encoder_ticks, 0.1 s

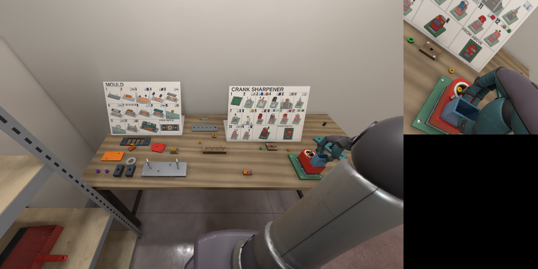R joints 54 19 -5 96 41 51 -79, 402 -350 915, -2 1 -100, 100 -3 -2, 22, tips 16 27 124, 24 64 125, 7 64 125, -10 43 56, -22 42 51. Torso joints 529. Base. Head 0 45. Camera 23 152 1417, 71 0 -71, 0 -100 0
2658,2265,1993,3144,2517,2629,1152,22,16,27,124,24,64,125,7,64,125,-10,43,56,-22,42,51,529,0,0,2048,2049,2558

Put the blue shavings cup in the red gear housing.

2658,2264,1993,3146,2518,2627,1150,8,17,38,121,23,57,124,6,60,123,-10,42,56,-21,42,51,529,0,0,2048,2049,2558
